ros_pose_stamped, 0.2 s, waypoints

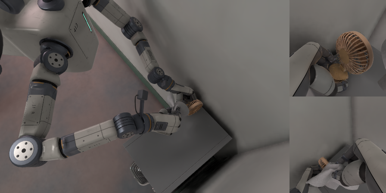R 472 -240 199, 22 67 -71, 95 -31 0, 0, tips 11 38 125, 16 55 126, 6 45 63, -11 43 56, -22 42 51. L 548 -165 15, 34 -69 -63, -92 -39 -7, 21, tips 17 -22 124, 15 -72 125, 6 -45 63, -10 -43 56, -22 -41 51. Camera 440 -467 855, -12 38 -92, 99 13 -7
right_pose: {position: {x: 0.4718, y: -0.2398, z: 0.1986}, orientation: {x: -0.749, y: -0.542, z: -0.308, w: 0.225}}
right_gripper: {position: 0.0000}
right_thumb: {thumb_x: 0.0110, thumb_y: 0.0375, thumb_z: 0.1247}
right_index: {index_x: 0.0163, index_y: 0.0546, index_z: 0.1264}
right_middle: {middle_x: 0.0062, middle_y: 0.0448, middle_z: 0.0628}
right_ring: {ring_x: -0.0105, ring_y: 0.0429, ring_z: 0.0558}
right_little: {little_x: -0.0220, little_y: 0.0420, little_z: 0.0508}
left_pose: {position: {x: 0.5481, y: -0.1650, z: 0.0151}, orientation: {x: 0.745, y: -0.512, z: 0.373, w: 0.208}}
left_gripper: {position: 0.0212}
left_thumb: {thumb_x: 0.0168, thumb_y: -0.0220, thumb_z: 0.1244}
left_index: {index_x: 0.0150, index_y: -0.0716, index_z: 0.1252}
left_middle: {middle_x: 0.0064, middle_y: -0.0449, middle_z: 0.0628}
left_ring: {ring_x: -0.0105, ring_y: -0.0426, ring_z: 0.0558}
left_little: {little_x: -0.0219, little_y: -0.0415, little_z: 0.0512}

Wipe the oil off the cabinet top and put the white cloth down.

right_pose: {position: {x: 0.4814, y: -0.2297, z: 0.2196}, orientation: {x: -0.750, y: -0.541, z: -0.308, w: 0.223}}
right_thumb: {thumb_x: 0.0201, thumb_y: 0.0783, thumb_z: 0.1028}
right_index: {index_x: 0.0251, index_y: 0.0128, index_z: 0.1005}
right_middle: {middle_x: 0.0062, middle_y: 0.0446, middle_z: 0.0625}
right_ring: {ring_x: -0.0107, ring_y: 0.0432, ring_z: 0.0556}
right_little: {little_x: -0.0216, little_y: 0.0420, little_z: 0.0508}
left_pose: {position: {x: 0.5481, y: -0.1650, z: 0.0132}, orientation: {x: 0.746, y: -0.512, z: 0.371, w: 0.209}}
left_gripper: {position: 0.0064}
left_thumb: {thumb_x: 0.0191, thumb_y: -0.0558, thumb_z: 0.1125}
left_index: {index_x: 0.0197, index_y: -0.0388, index_z: 0.1132}
left_middle: {middle_x: 0.0064, middle_y: -0.0449, middle_z: 0.0627}
left_ring: {ring_x: -0.0107, ring_y: -0.0428, ring_z: 0.0554}
left_little: {little_x: -0.0211, little_y: -0.0406, little_z: 0.0520}
